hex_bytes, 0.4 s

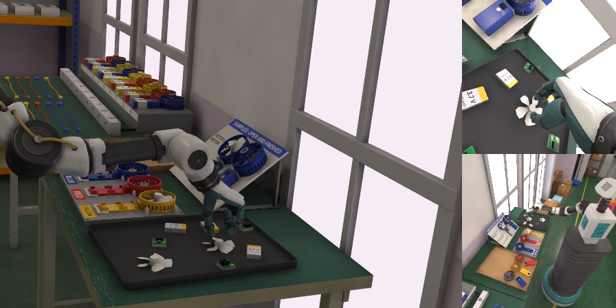R 29 600 1429, 0 100 0, 83 0 57, 26, tips 15 26 124, 23 67 125, 6 67 125, -10 40 66, -22 39 60. Base. Camera 645, 3 28 96, 100 -9 0

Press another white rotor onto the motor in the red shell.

80C80D8EA80E8067F2BA5800800800800800800800800800800800800800800800800800800
